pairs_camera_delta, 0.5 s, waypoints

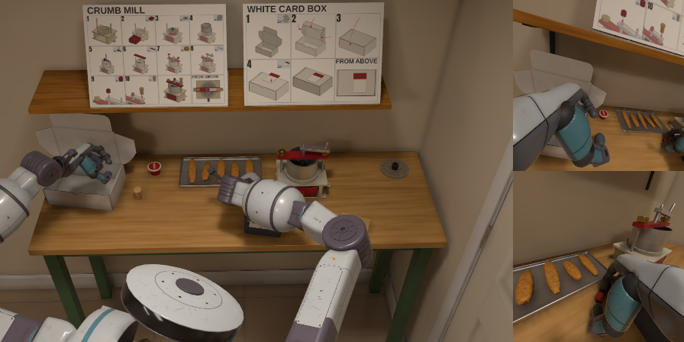R -54 82 2025, -24 42 87, 76 -48 44, 21, tips 24 30 133, 25 87 135, 9 55 93. L -461 -4 1825, 69 42 59, 19 68 -71, 22, tips 24 -29 133, 25 -88 135, 9 -54 93. Base. Camera 2303, 1 -72 -69

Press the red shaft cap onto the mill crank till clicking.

R: position x=-1 y=+2 z=+4 rotation rx=+0.1 ry=+0.0 rz=+0.0 grip=-6 thumb thumb_x=+0 thumb_y=+5 thumb_z=+0 index index_x=+0 index_y=-5 index_z=+0 middle middle_x=+0 middle_y=+0 middle_z=+0 | L: position x=+0 y=+0 z=+0 grip=+1 thumb thumb_x=+0 thumb_y=+0 thumb_z=+0 middle middle_x=+0 middle_y=+0 middle_z=+0 | base forward=+0 left=+0 turn_left=+0.0
